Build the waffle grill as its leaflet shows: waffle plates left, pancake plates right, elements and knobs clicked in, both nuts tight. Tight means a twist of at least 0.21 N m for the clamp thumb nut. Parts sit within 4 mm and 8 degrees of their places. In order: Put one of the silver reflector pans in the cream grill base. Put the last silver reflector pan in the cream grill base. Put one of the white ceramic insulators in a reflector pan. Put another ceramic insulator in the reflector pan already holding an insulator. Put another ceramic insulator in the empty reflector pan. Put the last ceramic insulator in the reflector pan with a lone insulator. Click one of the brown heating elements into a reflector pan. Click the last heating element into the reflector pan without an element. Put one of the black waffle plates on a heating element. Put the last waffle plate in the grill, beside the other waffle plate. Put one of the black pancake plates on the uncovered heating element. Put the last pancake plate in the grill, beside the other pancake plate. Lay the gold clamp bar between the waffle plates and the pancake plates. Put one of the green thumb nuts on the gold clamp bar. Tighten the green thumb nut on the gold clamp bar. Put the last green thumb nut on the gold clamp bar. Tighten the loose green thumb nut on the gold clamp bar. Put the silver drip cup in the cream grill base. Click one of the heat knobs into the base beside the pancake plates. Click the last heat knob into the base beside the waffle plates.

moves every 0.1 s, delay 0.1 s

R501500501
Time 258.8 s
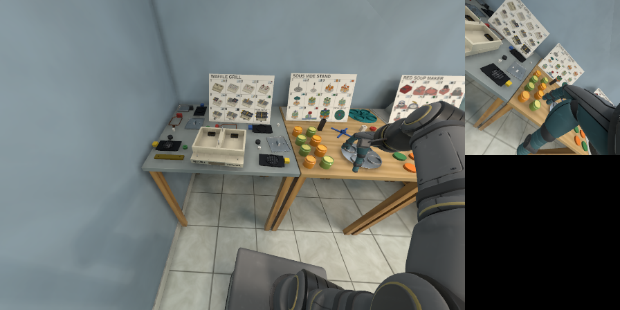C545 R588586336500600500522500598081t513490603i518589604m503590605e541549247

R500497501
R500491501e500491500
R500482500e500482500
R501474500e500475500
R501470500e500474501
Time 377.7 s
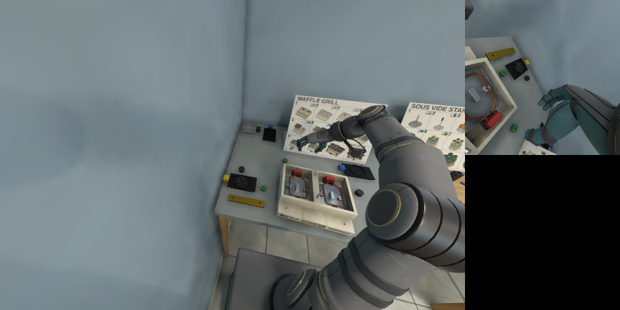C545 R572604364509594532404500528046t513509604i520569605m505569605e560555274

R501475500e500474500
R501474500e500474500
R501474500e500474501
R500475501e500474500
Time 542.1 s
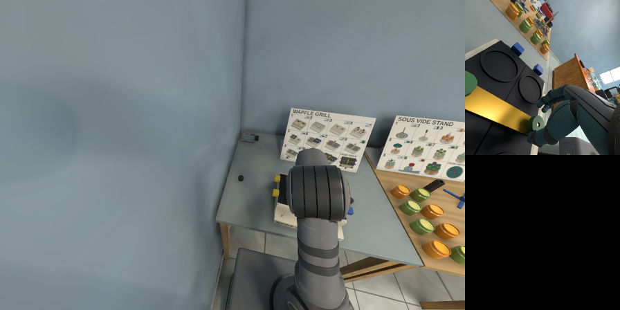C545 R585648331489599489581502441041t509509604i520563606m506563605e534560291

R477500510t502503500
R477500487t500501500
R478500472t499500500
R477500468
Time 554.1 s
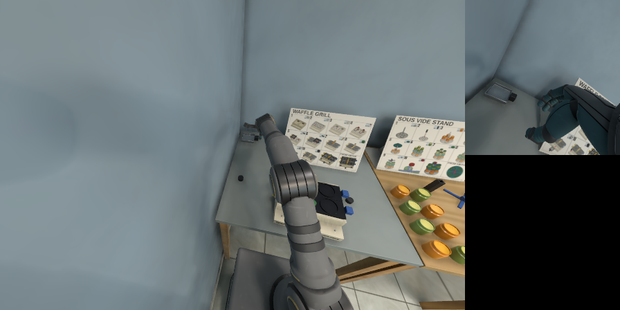C545 R537626417493597524546482587042t512512605i520567606m505567606e533573305

R493495525503483503500
hold
hold
hold
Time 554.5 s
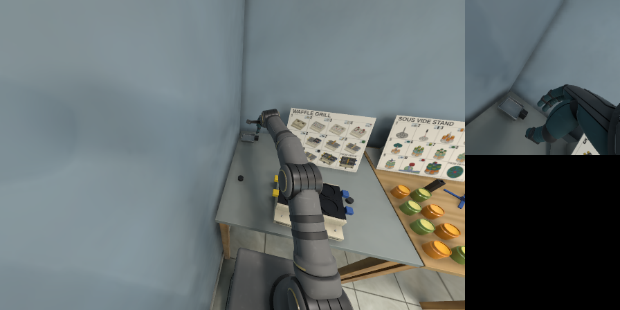C545 R533624427485596524525480595042t512512605i520567606m505567606e541582311

hold
R501501500
R501506500e500506500
R501514499e500514500
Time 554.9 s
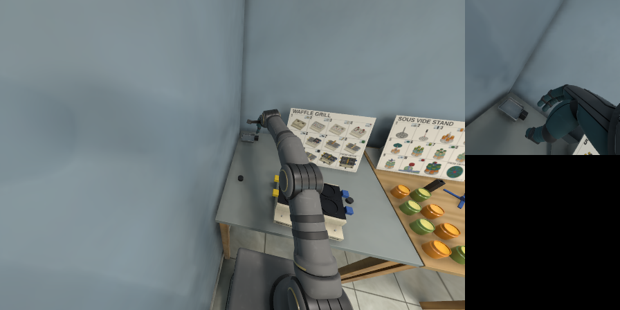C545 R533624427485596525525480595042t512512605i520567606m505567606e541582312

R501522499e500522500
R501528499e500526500
R501532500e500528501
R500531500e500527501
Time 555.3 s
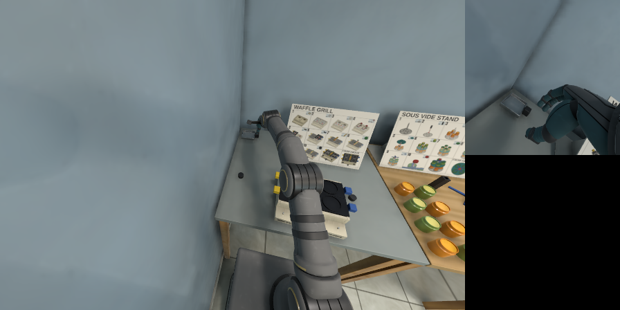C545 R533625427484596524525480595042t512512605i520567606m505567606e541581312

R500527500e500526500
R501524500e500525500
R501524499e500525500
R501525499e500526500
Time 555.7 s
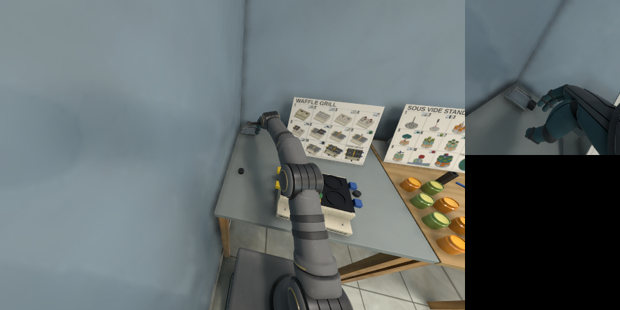C545 R533626427484596525525480595042t512512605i520567606m505567606e541581312

R501526499e500527500
R501526500e500528500
R501525500e500527500
R500521500e500526500
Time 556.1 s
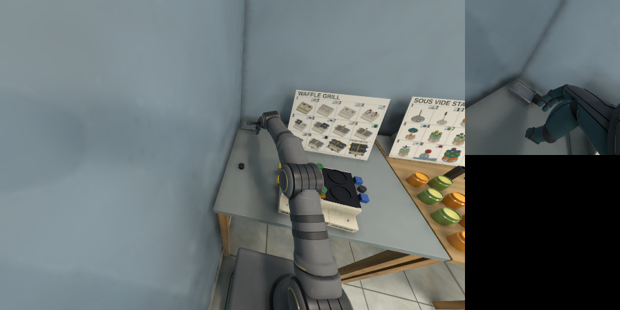C545 R533626427484596525525480595042t512512605i520567606m505567606e541581312

R500514500e500521500
Re500512500
hold
R501500499
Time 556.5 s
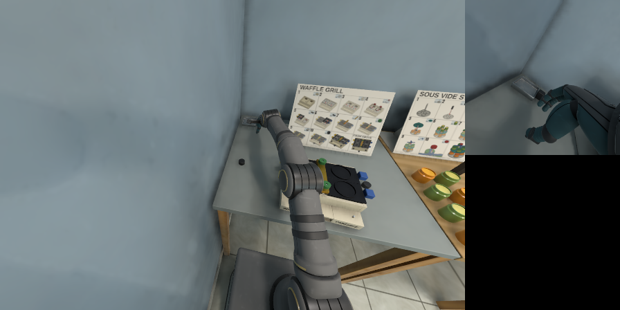C545 R533624427484596525525480595042t512512605i520567606m505567606e541582312

hold
hold
R501500500
B502500500
B512500500
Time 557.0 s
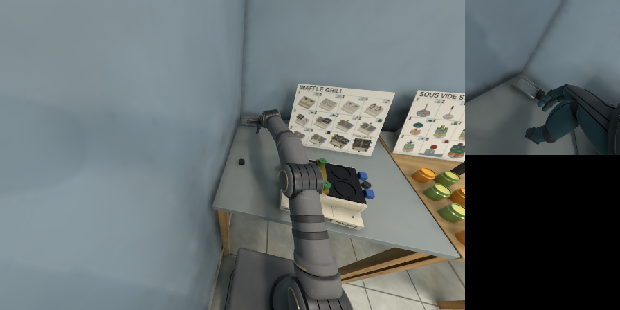C545 R533624427484596525525480595042t512512605i520567606m505567606e541582312

B528500500
B544500500
B554499501
B558499501
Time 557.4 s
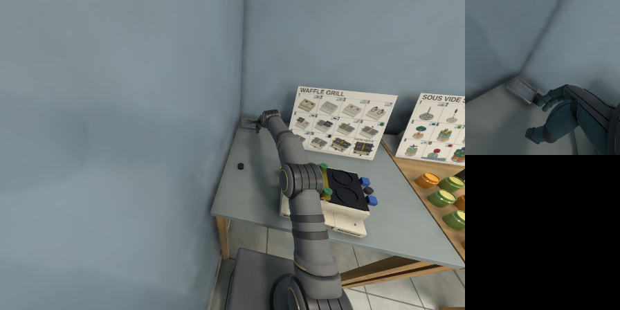C544 R533624427485596525525480595042t512512605i520567606m505567606e541582312

B554499501
B544500500
B530500500
hold
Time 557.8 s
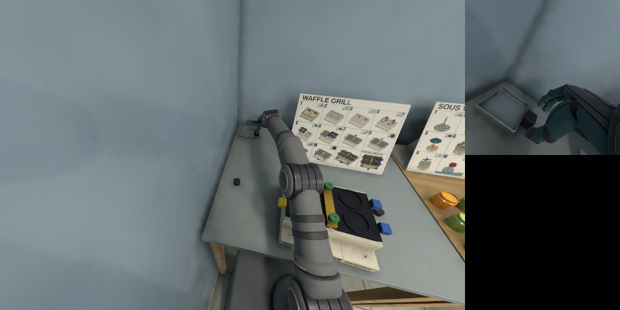C545 R533625427484596524525480595042t512512605i520567606m505567606e541582311

hold
hold
hold
hold
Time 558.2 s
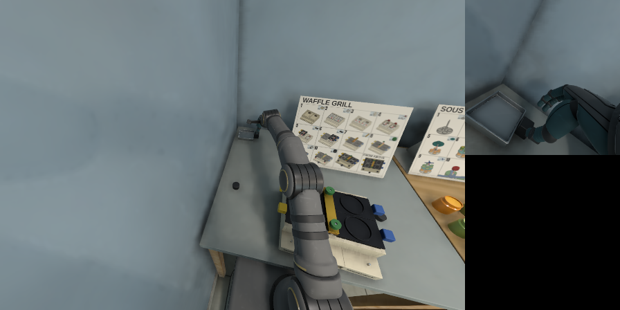C545 R533624427484596525525480595042t512512605i520567606m505567606e541582312

hold
R501501500
R501510502500499500500
R500520504500498500500
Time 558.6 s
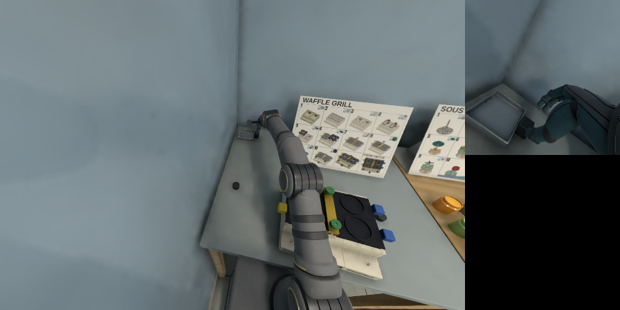C545 R533625427484596525525480595042t512512605i520567606m505567606e541582312

R500524504
R500523502
R501517501
R501514500
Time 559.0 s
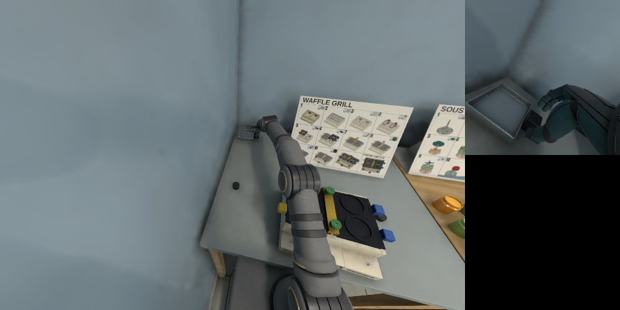C545 R533633428484596524523480595042t512512605i520567606m505567606e541585313

R501508500
hold
hold
hold
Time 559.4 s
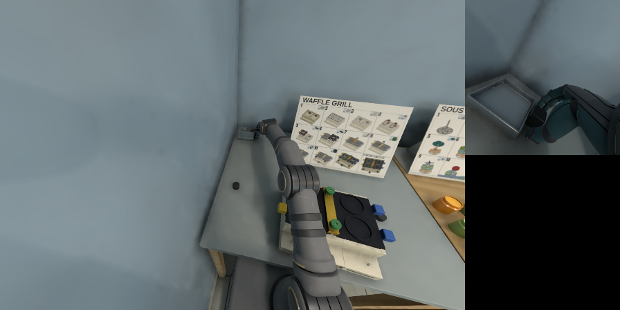C545 R533636428484596524523480595042t512512605i520567606m505567606e541586314

Rt500503500i500497500m500497500
Rt500505500i500494500m500495500
Rt500505500i500494500m500495500
Rt500505500i500493500m500495500
Rt500505500i500493500m500495500
Rt500505500i500493500m500494500
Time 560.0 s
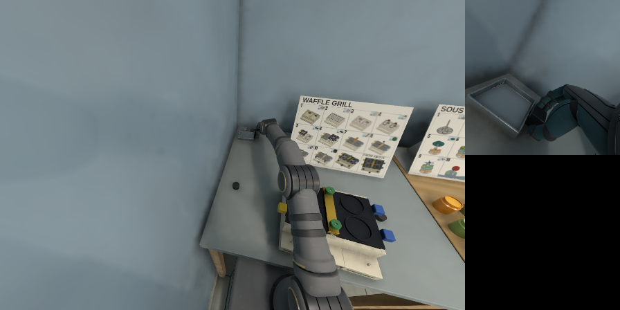C545 R533636428484596524523480595031t513517605i520560606m505561606e541586314

Rt500505500i500493500m500494500
Rt500505500i500497500m500494500
Rt500500499m500494500
Rt500506498i499494498m500498498
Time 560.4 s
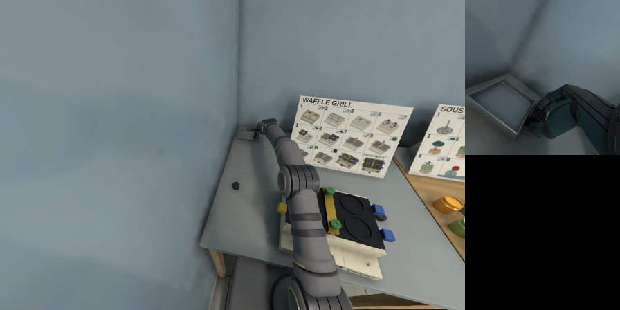C545 R533636428484596524523480595022t513520605i521554606m505555606e541586314

Rt501514496i498490497m500495497
Rt502522493i498488496m500493496
Rt502523493i498488496m500492497
hold
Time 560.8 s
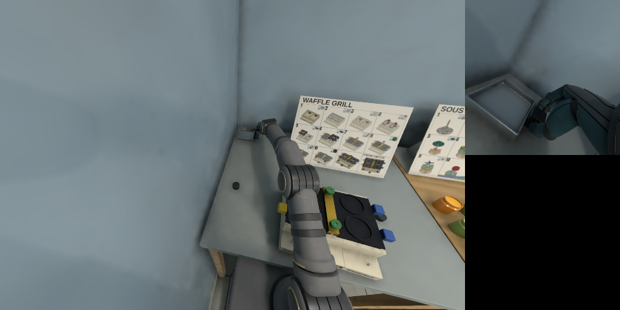C545 R533636428484596524523480595020t513521604i520553606m505553605e541586314

R501498500
R501489499500501500500
R502478497500503500500m499491496
R507465489500509500500
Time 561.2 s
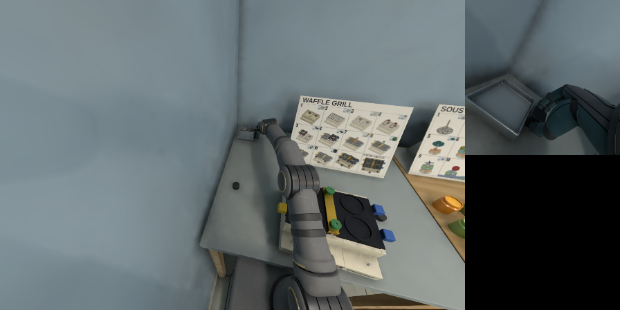C545 R533635428484596524523480595019t512522604i520553606m506554605e541586314

R514457479500515500500
R521451468500523501500
R526450460501528501500
R527453455501532501500
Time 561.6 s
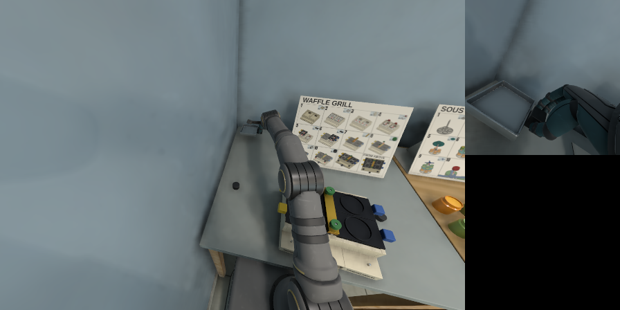C545 R536624424487596526534480592019t512521604i520553606m505553605e538575307

R525458452501533501500
R522463451500533501500
R520467450500533500500
R518470450500533500500
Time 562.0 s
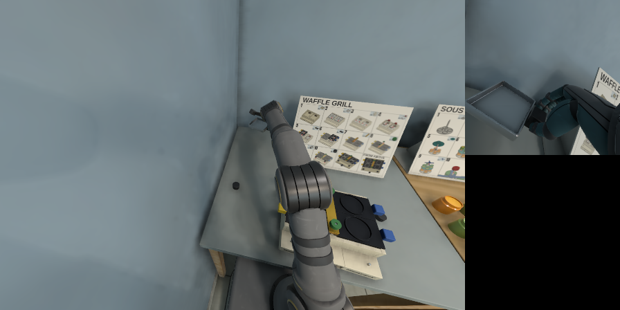C545 R545606406497595531569480569019t512521604i520553606m505553605e530563294

R516472449500533500500
R515473447500533500500t504522493m499492497
R514474445500533500500
R514474442500533500500
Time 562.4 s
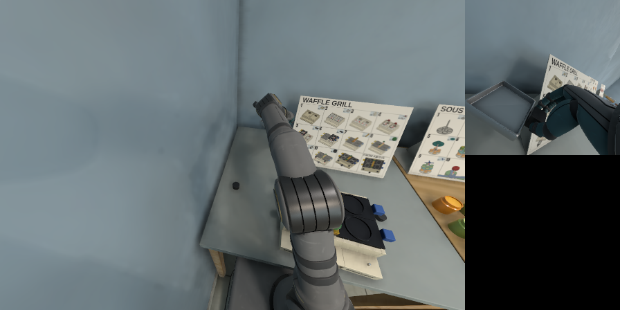C545 R551596389508595531591480537019t512521604i520553606m505553605e527557284

R514475441500533500500
R515475440500531500500
R514479442500528499500
R512489450500522499500
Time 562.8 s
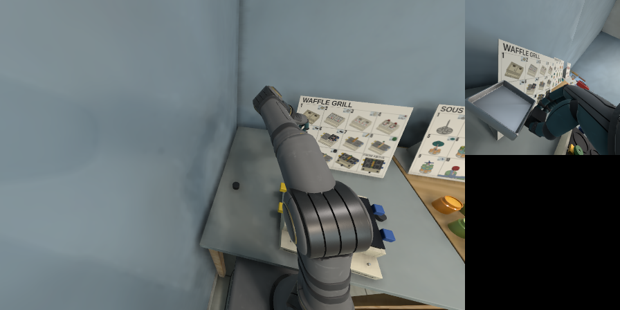C545 R556589371518595527598480504019t512521604i520553606m505553605e529553275

R510500461499517499500
R506505478499510500500
R503504490
hold
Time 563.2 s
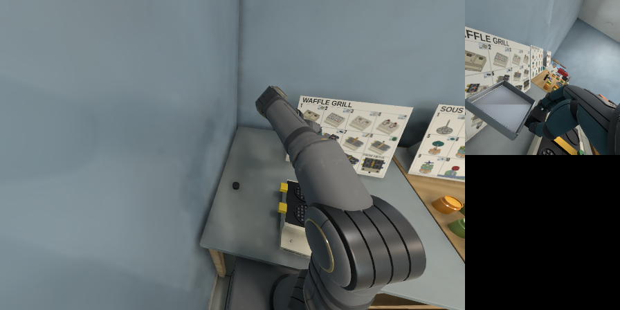C545 R560586353525594522596480478019t512521604i520553606m505553605e534550269

hold
hold
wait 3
R502499501
hold
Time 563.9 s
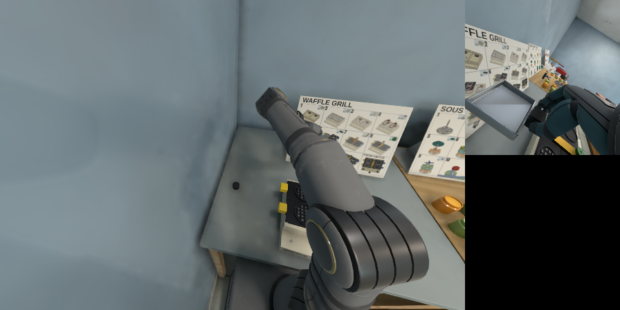C545 R560586353525595521595480477019t512521604i520553606m505553605e534550269

hold
R501500500
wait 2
B498500500
B492498500
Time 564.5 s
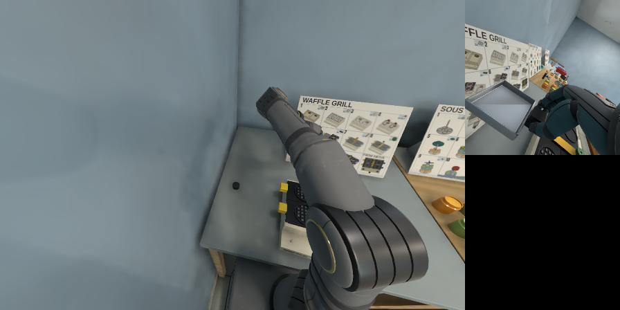C545 R560586353525595521595480477019t512521604i520553606m505553605e534550269

B482496500
B472494500
B462492501
B454490501
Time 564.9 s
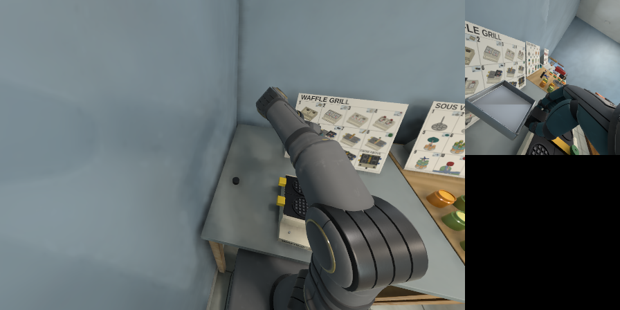C545 R560586353525595521595480477019t512521604i520553606m505553605e534550270

B446488501
B440487501
B434486501
B431485501
